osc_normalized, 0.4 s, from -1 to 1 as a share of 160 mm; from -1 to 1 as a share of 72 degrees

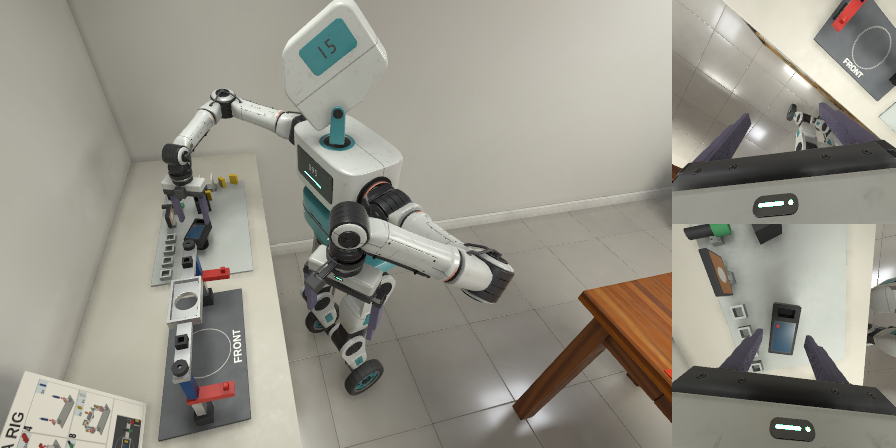R 462 -292 144, 0 0 -100, -80 60 0, 78. L 316 415 349, 0 0 -100, 48 -88 0, 128. Base. Camera 571 753 989, -42 -61 -67, -85 53 4

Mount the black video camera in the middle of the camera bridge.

[0.003, -0.005, -0.037, 0.000, 0.000, 0.000, -0.22, 0.000, 0.000, 0.000, 0.000, 0.000, 0.000, -1.00, 0.000, 0.000, 0.000]
